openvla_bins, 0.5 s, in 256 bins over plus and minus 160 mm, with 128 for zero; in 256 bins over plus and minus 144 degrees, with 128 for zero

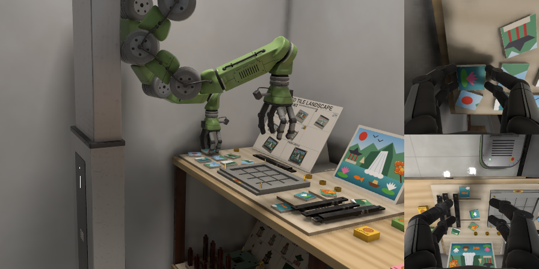R 233 -7 1478, -4 97 22, -48 -21 85, 66, tips 18 -41 147, 18 40 147, -18 40 147, -18 -40 147. L 38 66 2133, -3 97 23, 44 21 -87, 50, tips 18 31 146, 18 -35 146, -18 -33 146, -18 34 146. Base. Camera 581, 3 -97 -22

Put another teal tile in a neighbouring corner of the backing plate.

174 184 175 128 123 127 133 128 128 128 128 128 128 128 128 128 128 128 128 153 109 55 129 106 123 71 128 128 128 128 128 128 128 128 128 128 128 128 128 128 128
